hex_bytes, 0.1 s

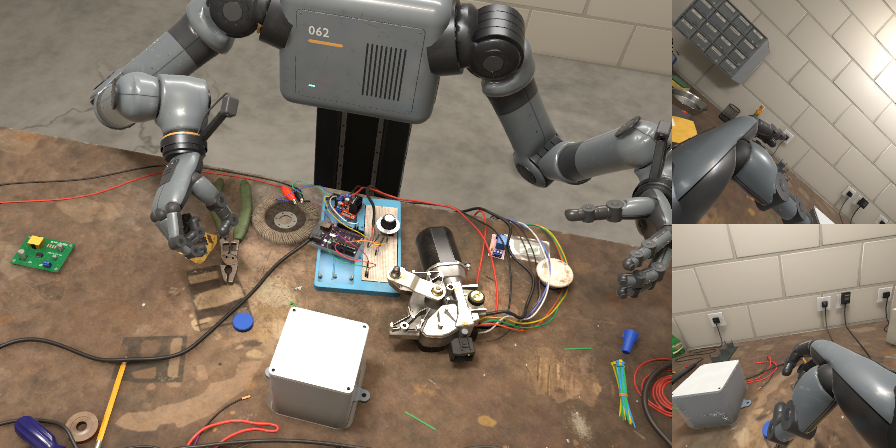R -129 736 619, 55 68 -48, -56 -13 -82, 22, tips 17 19 108, 26 73 108, 6 44 75, -13 40 66. L 378 646 576, -95 6 -32, -30 17 94, 96, tips 17 13 122, 29 -106 124, 6 -107 125, -18 -107 121. Camera 869, 4 74 67, 100 -6 0

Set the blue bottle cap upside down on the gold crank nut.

7E17E18C985C74382EB91800800800800800800800800800800800800800800800800800800000800800800800800800800800800800800800
